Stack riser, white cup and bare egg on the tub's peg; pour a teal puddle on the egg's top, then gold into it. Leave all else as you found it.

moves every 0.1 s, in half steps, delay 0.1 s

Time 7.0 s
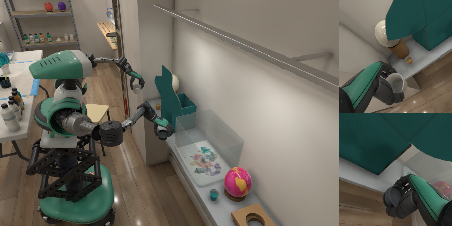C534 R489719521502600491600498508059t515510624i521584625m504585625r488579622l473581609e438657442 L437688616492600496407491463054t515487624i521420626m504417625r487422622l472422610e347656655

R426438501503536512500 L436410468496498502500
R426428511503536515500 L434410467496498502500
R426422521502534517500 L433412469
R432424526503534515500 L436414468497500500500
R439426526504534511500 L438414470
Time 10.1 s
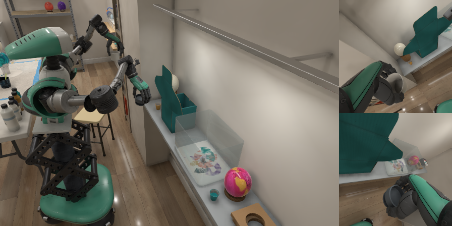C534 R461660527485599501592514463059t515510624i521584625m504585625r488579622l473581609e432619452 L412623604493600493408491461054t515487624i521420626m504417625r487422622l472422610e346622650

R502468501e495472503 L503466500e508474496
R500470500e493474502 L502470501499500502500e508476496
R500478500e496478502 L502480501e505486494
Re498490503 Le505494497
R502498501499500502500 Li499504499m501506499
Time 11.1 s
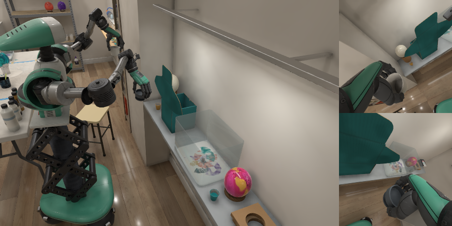C534 R461654527485599500592514463059t514510624i521584625m504585625r488579622l473581609e431614453 L412617604492599493408490461053t515487624i521420625m504418625r487422622l472422610e348618649

B503494501
B506486502
L505498497502500501500 B510478503
B514470504
B518464505
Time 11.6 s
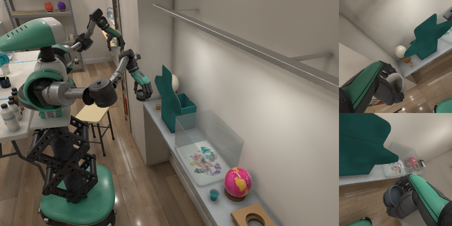C534 R465654524485599500592514463059t515510624i521585625m504585625r488579622l473581609e438614447 L416617600492599493409490461053t515487624i521420625m504418625r487422622l472422610e353618642

B521457506
B523451507
B526446508
L501498496 B528442508
B530438509
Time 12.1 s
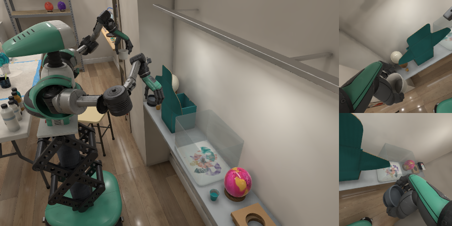C534 R484654508485599500593514466059t515510624i521585625m504585625r488579622l473581609e459614430 L433617583492599493409490459053t515487624i521420625m504418625r487422622l472422610e370618623

B531434509
B533432510
B534430510
B534430510
B533430510
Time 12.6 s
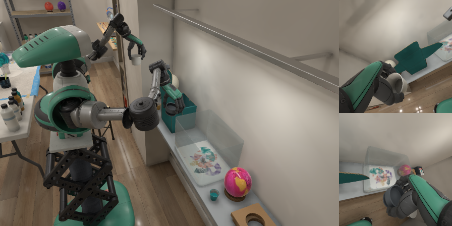C534 R511654486485599499594514469059t515510624i521585625m504585625r488579622l473581609e489614408 L457617560492599493411490456053t515487624i521420625m504418625r487422622l472422610e393618598

B532432509
B532434509
Rt502510499m500495500 B531437509
B529441509
B526445508
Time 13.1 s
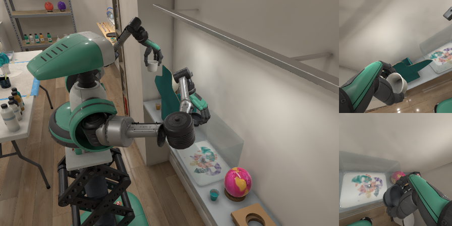C534 R538654465485599499595514472059t515510624i521585625m504585625r488579622l473581609e518614387 L482617537493599493412490453053t515487624i521420625m504418625r487422622l472422610e416618574

B524450507
B521456506
B518463505
Rt499510499 B514469504
B511476503
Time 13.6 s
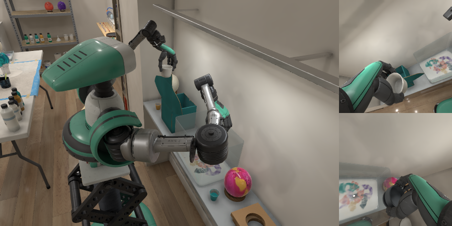C534 R557654452485599499595515474059t516510624i521585625m504585625r488579622l473581609e537614374 L500617522493599493413490451053t515487624i521420625m504418625r487422622l472422610e431618559

B507484502
B504492501
hold
hold
hold
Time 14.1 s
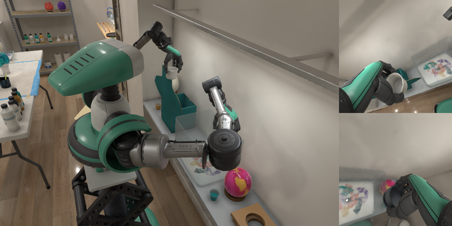C534 R562654448485599499596514474059t515510624i521585625m504585625r488579622l473581609e541614371 L504617519493599493414490450053t515487624i521420625m504418625r487422622l472422610e435618556

hold
hold
hold
hold
hold
